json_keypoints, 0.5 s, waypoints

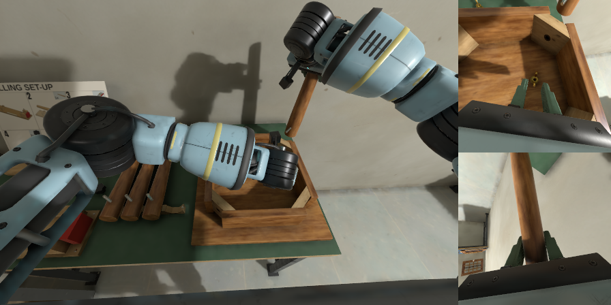R 713 -292 302, 54 -54 -65, 71 71 0, 37. L 505 -152 86, 53 -21 -82, -38 -92 -1, 28. Base. Camera 208 -4 521, 66 -3 -75, -5 -100 0
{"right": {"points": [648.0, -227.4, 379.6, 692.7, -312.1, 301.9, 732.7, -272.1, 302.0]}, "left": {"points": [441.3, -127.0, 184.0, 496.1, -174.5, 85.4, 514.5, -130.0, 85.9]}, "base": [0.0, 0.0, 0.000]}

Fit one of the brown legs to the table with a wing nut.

{"right": {"points": [647.6, -227.1, 380.7, 695.8, -308.2, 303.0, 728.9, -275.3, 303.1]}, "left": {"points": [451.5, -133.3, 143.1, 505.8, -182.1, 44.9, 525.2, -138.0, 45.5]}, "base": [0.0, 0.1, 0.000]}
